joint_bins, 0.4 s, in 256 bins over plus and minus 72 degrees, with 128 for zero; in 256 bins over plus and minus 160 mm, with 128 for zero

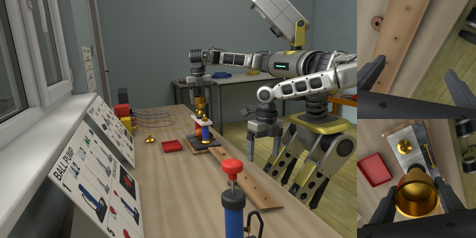R joints 101 32 -92 94 -80 93 160, 459 -115 221, -1 0 -100, -99 13 1, 58. L joints 110 75 -123 123 -95 72 -30, 361 315 100, 7 -2 -100, -97 -23 -6, 97. Torso joints 335. Base. Camera 767 1084 463, -16 -95 -25, -98 18 -8

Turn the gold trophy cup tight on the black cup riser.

128 128 128 127 128 128 130 158 128 128 128 128 128 128 128 224 128 128 128 128
